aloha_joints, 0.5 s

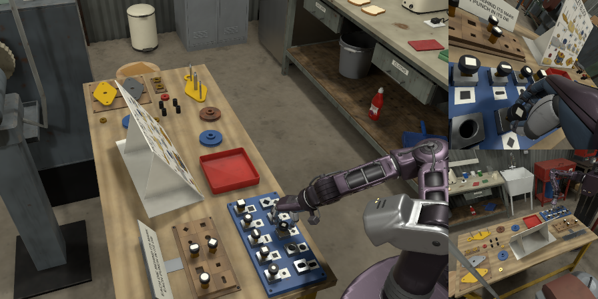R joints 103 57 -124 121 52 -38 55, 469 -150 881, 0 3 -100, 88 47 1, 21, tips 12 21 104, 20 56 106, 5 54 105, -8 36 47, -18 35 43. Torso joints 627. Base. Camera -82 446 1843, 63 -43 -65, -57 -83 1
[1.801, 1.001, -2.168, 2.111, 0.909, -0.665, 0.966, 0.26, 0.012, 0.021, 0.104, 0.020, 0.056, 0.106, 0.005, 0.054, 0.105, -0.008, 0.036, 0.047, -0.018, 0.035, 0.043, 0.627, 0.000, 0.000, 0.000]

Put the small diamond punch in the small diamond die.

[1.800, 1.002, -2.168, 2.111, 0.908, -0.664, 0.965, 0.34, 0.012, 0.016, 0.105, 0.020, 0.060, 0.106, 0.005, 0.058, 0.105, -0.009, 0.035, 0.047, -0.018, 0.035, 0.043, 0.627, 0.000, 0.000, 0.000]
